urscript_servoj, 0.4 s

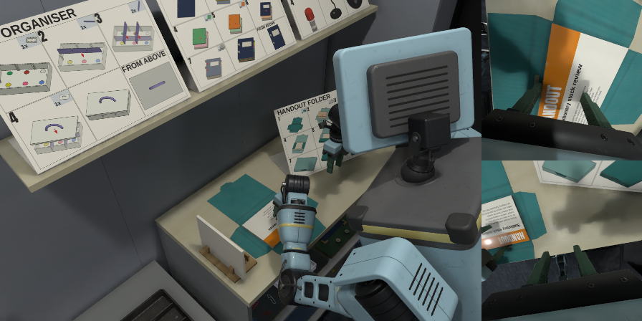R joints 134 62 -110 124 96 -79 67, 416 -273 154, 1 6 -100, -14 -99 -6, 45. L joints 64 -5 -50 91 19 -110 138, 482 -45 28, 22 -3 -97, 97 -13 22, 76. Torso joints 420. Base. Camera 3 733 1063, 50 -59 -63, -79 -61 -6
servoj([2.3348, 1.0832, -1.9223, 2.1565, 1.6831, -1.3807, 1.1745]) # right
rq_move(151) # right
servoj([1.1195, -0.0909, -0.8758, 1.5936, 0.3308, -1.9180, 2.4095]) # left
rq_move(80) # left
set_torso([0.420])
set_base([0.000, 0.000, 0.0000])

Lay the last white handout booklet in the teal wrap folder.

servoj([2.3366, 1.0832, -1.9212, 2.1565, 1.6844, -1.3821, 1.1745]) # right
servoj([1.1854, -0.0897, -0.8795, 1.6473, 0.3985, -2.0009, 2.4578]) # left
set_base([0.000, 0.000, -0.0001])
